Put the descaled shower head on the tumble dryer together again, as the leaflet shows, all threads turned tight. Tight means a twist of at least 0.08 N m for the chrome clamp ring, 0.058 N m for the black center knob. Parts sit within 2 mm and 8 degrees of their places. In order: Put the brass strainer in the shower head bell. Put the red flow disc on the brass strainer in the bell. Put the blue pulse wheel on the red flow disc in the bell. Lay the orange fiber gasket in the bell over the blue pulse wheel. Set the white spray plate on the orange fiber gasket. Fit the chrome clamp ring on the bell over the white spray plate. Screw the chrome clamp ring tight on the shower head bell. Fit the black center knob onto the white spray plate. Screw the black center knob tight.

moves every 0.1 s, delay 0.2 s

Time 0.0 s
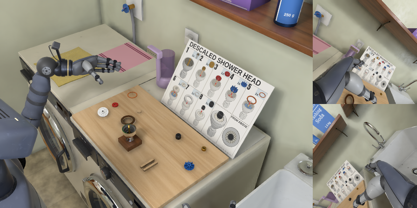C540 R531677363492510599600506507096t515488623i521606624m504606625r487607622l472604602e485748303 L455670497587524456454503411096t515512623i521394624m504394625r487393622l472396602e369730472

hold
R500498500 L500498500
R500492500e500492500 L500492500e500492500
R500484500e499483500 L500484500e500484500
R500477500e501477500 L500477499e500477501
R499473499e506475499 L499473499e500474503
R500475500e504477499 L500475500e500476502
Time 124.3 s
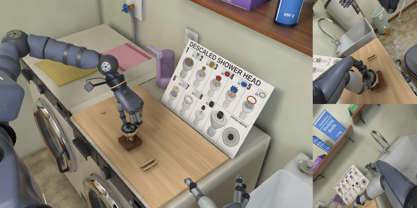C540 R531652363492510599600506507096t515488623i521606624m504606625r487607622l472604602e485723303 L474701462499600501418499557026t515474624i524433625m507433625r490459564l479461558e380635491

L500500499499469500500r500500501e497482495
L499500499499470500500l500499501e497498499
L499500499500468500500e498510503
L500500500500465500500e505516504
L501500501500462500500e512520505
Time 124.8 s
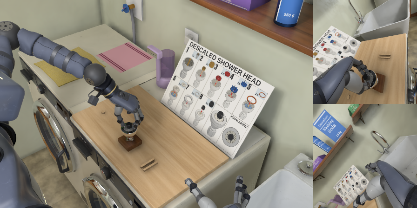C540 R531653363492510599600507507096t515488623i521606624m504606625r487607622l472604602e485723303 L473701462499600500400499507026t515474624i524433625m507433625r490459566l479461559e377628489

L501500500500457500500e522517504
L501500500500451500500
L502499500500447500500
L502500499500446500500
L501500499500445501500e557489483
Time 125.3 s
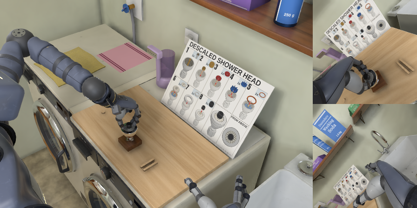C540 R531652363492510599600506507096t515488623i521606624m504606625r487607622l472604602e485723303 L473701462500600499425499434026t515474624i524433625m507433625r490459566l479461560e386636491

L500500500500445501500
L500500500501445501500e548490478
L500501499500446502500e542480474
L500499499500459501500e528481479
L500499499500481501500
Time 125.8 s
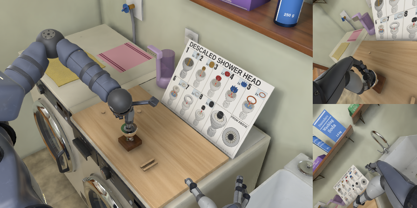C540 R531652363492510599600507507096t515488623i521606624m504606625r487607622l472604602e485723303 L474701462501600500516500401026t515474624i524433625m507433625r490459566l479461560e413632483

hold
L499500501500500500500
hold
Lt500499500m500501500
L500500500t500495500i500504500m500505500
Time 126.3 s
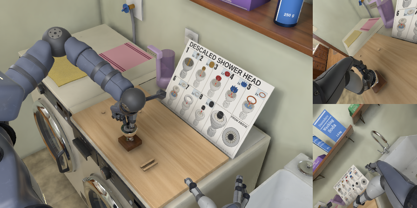C540 R531652363492510599600506507096t515488623i521606624m504606625r487607622l472604602e485723303 L474701462500600500542500409026t515474624i524433625m507433625r490459566l479461560e421627478

hold
Lt500495500i500504500m500505500
Lt500496500i500504500m500505500
Lt500501500i500504500m499500500
Lt500501500i500502500
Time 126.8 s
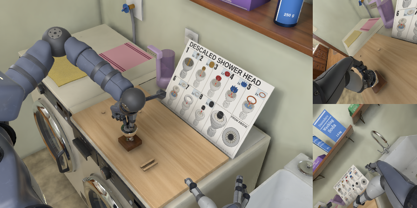C540 R531652363492510599600506507096t515488623i521606624m504606625r487607622l472604602e485723303 L474701462500600500542500409017t515469625i524437625m507438626r490459566l479461560e420627478

Lt500492498i499502499m500504498r500500499l500500499
Lt501484495i499504498m500508497r500500497l501500497
Lt501488497m500506498
Lt501489497i499506498m500507498r500500497
L500500500500505500500m500507497r500500497l501500497
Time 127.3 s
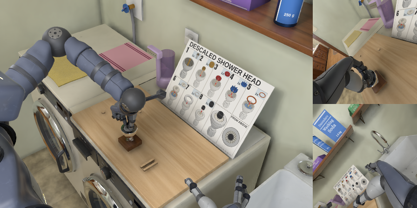C540 R531652363492510599600507507096t515488623i521606624m504606625r487607622l472604602e485723303 L474701462500600500542500409014t515468624i524439625m506439625r490459564l479461558e420627478

L500500500500512500500t501488496
L500499500500526500500r500500497
L500499500500543500500t500487496r500500497l500500498e473493512
L499500500500553500500i499506498l500500498
L499500500500555499500t500485495i499507498m499507497r500499497l500500498e453499518
